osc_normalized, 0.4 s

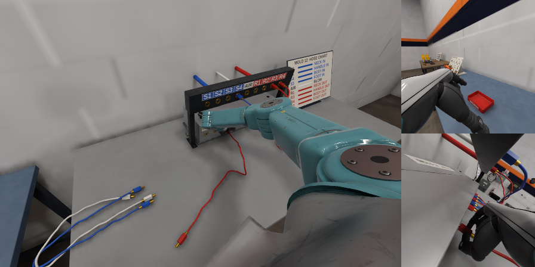R 494 -595 873, 14 -25 -96, -27 -94 21, 4, tips 17 33 107, 18 59 108, 6 46 62. L 394 476 1064, 68 -21 -70, -52 -82 -25, 72, tips 15 12 123, 16 -106 124, 6 -44 74. Base. Head -42 42. Camera 105 -56 1450, 55 -50 -67, -67 -74 0

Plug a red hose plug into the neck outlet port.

[0.054, -0.007, 0.009, 0.001, -0.015, -0.001, 1.00, 0.000, 0.000, 0.000, 0.000, 0.000, 0.000, 0.000, 0.000, 0.000, 0.000, 0.000, 0.000, 0.000, 0.000, 0.000, -0.50, 0.000, 0.000, 0.000, 0.000, 0.000, 0.000, 0.000, 0.000, 0.000, 0.000, 0.000, 0.000, 0.000, 0.000]
